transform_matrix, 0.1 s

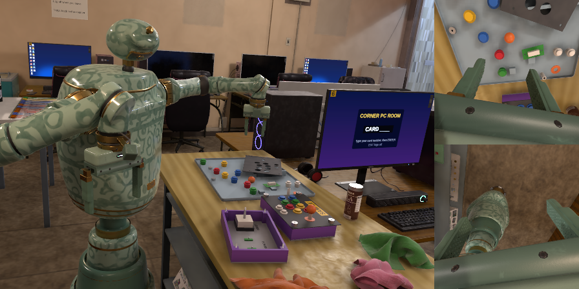R 274 -436 1111, 0 1 -100, -40 -92 -1, 110. L 404 478 1079, 0 0 -100, 97 23 0, 61. Base. Camera 684 -1099 1463, -26 93 -27, 95 29 7
right matrix: 0.918 -0.396 0.005 0.274 -0.396 -0.918 0.010 -0.436 0.000 -0.012 -1.000 1.111; gripper: 0.110
left matrix: -0.227 0.974 0.001 0.404 0.974 0.227 0.000 0.478 0.000 0.001 -1.000 1.079; gripper: 0.061
base: 0.000 0.000 0.000

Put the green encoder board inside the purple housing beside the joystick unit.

right matrix: 0.918 -0.396 0.004 0.274 -0.396 -0.918 0.010 -0.436 0.000 -0.011 -1.000 1.111
left matrix: -0.227 0.974 0.000 0.404 0.974 0.227 0.000 0.479 0.000 0.000 -1.000 1.078
base: 0.026 0.005 -0.046
